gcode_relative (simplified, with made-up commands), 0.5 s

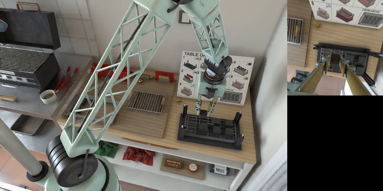R 612 -354 140, -1 3 -100, 19 -98 -3, 39. Base. Camera -176 -402 1054, 61 32 -72, 41 -91 -5

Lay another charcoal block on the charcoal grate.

G91 G1 X2.7 Y-9.9 Z-13.2 A0.0 B0.0 C0.0 S29.1
